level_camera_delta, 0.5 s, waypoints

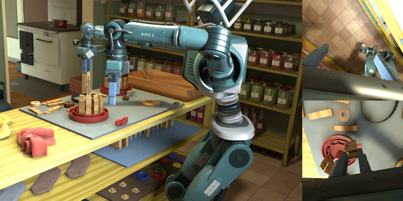R -300 432 1850, -1 100 -3, 42 3 91, 24. L -98 346 1155, 0 100 0, 2 0 100, 110. Base. Camera 1446, 2 29 96, 100 -6 0

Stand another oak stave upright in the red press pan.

R486543442502553497499 L500499501 B500500500
